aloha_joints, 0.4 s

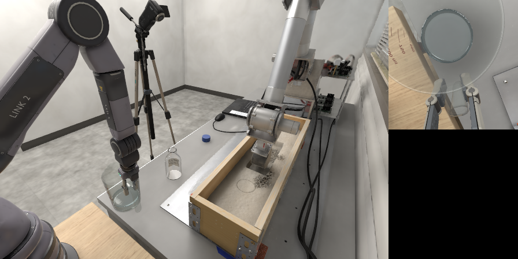R joints 10 40 138 83 12 7, 297 -10 120, 4 20 -98, 99 -16 0, 20. Camera 53 -446 593, 71 51 -49, 59 -81 0
[0.171, 0.704, 2.409, 1.447, 0.206, 0.120, 0.22]

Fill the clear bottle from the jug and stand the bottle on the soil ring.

[0.169, 0.667, 2.408, 1.272, 0.214, 0.300, 0.01]
